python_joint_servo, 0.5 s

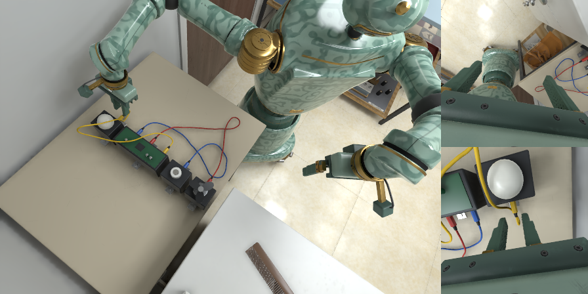R joints 98 133 -80 108 123 -98 45, 211 -661 82, 12 -12 -99, -64 -77 2, 26. L joints 126 -16 -74 47 164 -148 123, 502 -111 242, -14 -1 -99, -12 -99 2, 110. Torso joints 169. Base. Camera 628 -455 775, -36 14 -92, 9 99 11
right.servo_j([1.708, 2.325, -1.405, 1.885, 2.148, -1.707, 0.793])
right.gripper.move(0.026)
left.servo_j([2.197, -0.283, -1.283, 0.824, 2.867, -2.580, 2.148])
left.gripper.move(0.110)
torso.move(0.169)
base.move(0.000, 0.000, 0.000)

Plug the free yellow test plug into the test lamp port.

right.servo_j([1.496, 2.398, -1.049, 2.034, 2.434, -1.851, 1.007])
left.servo_j([2.194, -0.283, -1.282, 0.823, 2.863, -2.579, 2.147])
